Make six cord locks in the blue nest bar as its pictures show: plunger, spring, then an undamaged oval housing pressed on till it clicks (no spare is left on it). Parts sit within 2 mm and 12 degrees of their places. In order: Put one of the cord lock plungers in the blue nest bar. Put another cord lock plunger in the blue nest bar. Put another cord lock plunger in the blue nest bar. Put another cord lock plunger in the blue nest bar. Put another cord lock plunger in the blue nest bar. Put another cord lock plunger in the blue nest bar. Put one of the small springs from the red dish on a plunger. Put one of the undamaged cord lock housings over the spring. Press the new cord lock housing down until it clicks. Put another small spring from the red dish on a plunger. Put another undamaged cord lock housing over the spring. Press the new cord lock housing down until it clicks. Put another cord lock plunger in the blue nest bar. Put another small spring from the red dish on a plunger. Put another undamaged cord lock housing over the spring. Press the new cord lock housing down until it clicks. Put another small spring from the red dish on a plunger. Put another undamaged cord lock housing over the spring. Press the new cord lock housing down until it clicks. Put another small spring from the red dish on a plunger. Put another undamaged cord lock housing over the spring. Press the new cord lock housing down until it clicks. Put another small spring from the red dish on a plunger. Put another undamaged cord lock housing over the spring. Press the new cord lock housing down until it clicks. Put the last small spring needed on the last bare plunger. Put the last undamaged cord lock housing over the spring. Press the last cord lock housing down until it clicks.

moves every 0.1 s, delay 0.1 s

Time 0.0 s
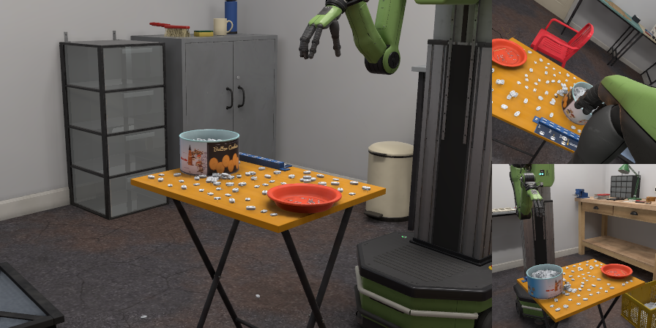C513 R557531715501600499422500437096t515488623i521606624m504606625r487607622e610539762

hold
Rm500498500
Ri498500500m500481499r500489501
Ri496500500m500456485r500458494
Ri495500500m502445462r502437467
Rm502460457r503450448
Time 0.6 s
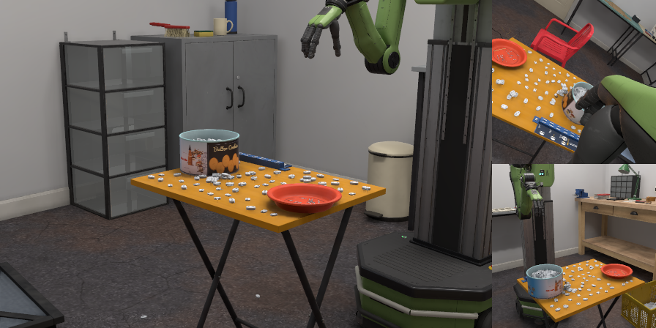C513 R557531715501600499422500437086t515488623i518605624m504571617r487576620e610539762

Ri498500500m502483470r502479458
Rm501496487r501496480
Rm500499494r500499493
Rm500500495r500500495
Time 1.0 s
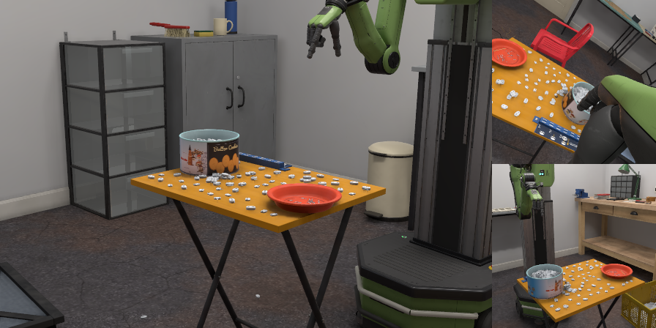C513 R557531715501600499422500437072t515488623i515605624m506544578r490540571e610539762

Rr500501496 B500500503
B500500511
B500500524
R500500499 B500500536
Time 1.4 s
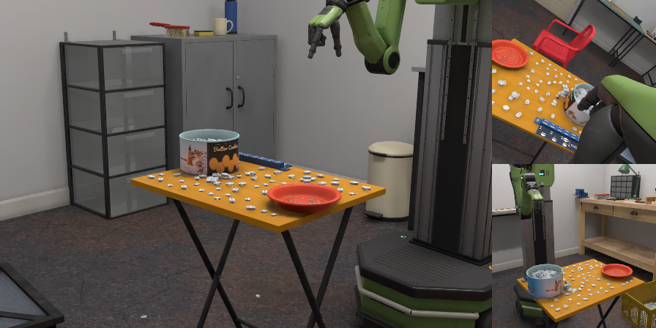C513 R558531713501600499424500436072t515488623i515605624m506544574r490540566e610539761

B500500546
B500500555
B500500564
B500500571
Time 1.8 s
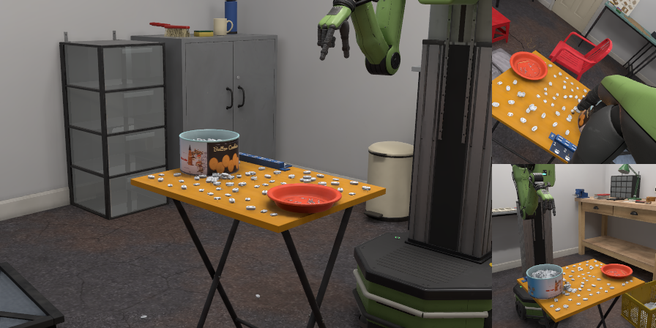C513 R564531699501600499434500425072t515488623i515605624m506544574r490540566e609539754

R501500499 B500500576
B500500578
B500500580
B500500580
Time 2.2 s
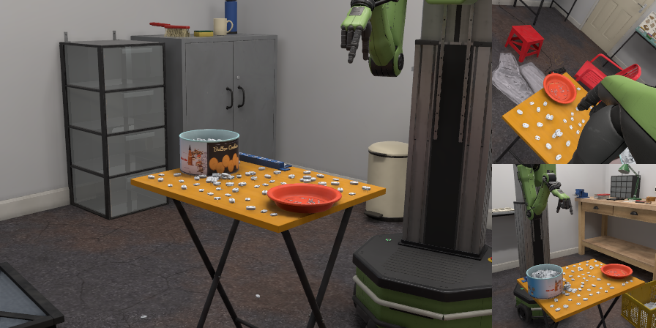C513 R578531678501600499452500412072t515488623i515606624m506544574r490540566e609539743

B500500578
B500500574
B500500568
B500500561
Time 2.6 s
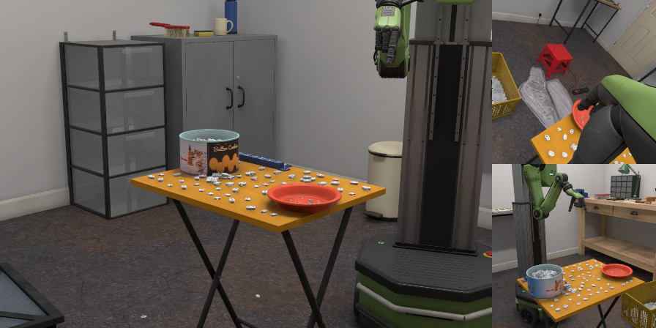C513 R596531662501600500473500404072t515488623i515606624m506544574r490540566e612539731

B500500552
B500500542
B500500531
B500500519
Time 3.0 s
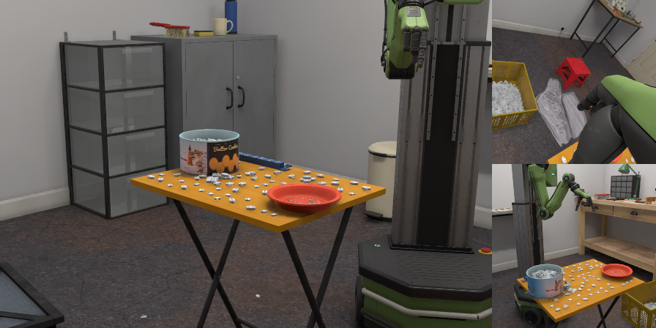C513 R609531653502600500487500401072t515488623i515606624m506544574r490540566e615539724

R499500501 B501500508
B507500501
B519500499
B534500499
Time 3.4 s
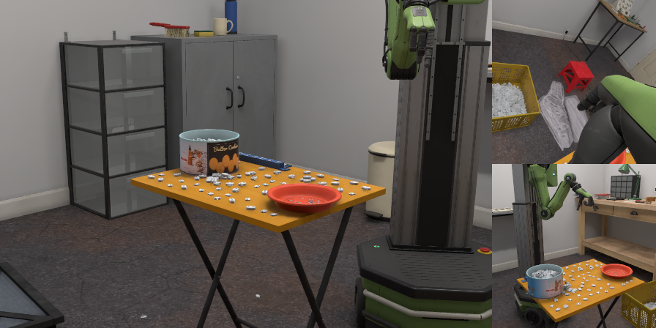C513 R611531651501600499490500401072t515488623i515605624m506544574r490540566e616539722

B546500500
B555500500
B560500500
B562500499
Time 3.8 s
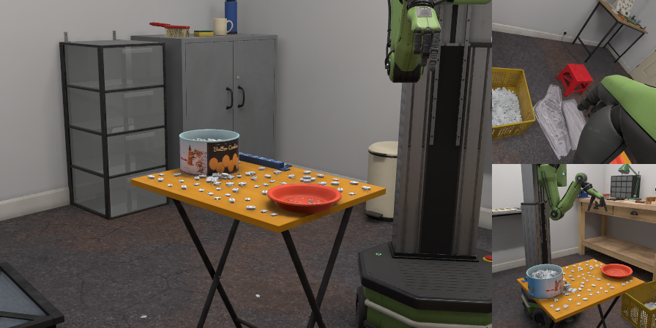C513 R609531630501600500490500401072t515488623i515606624m506544574r490540566e614539704

B560500500
B556500500
B548500500
B536500500
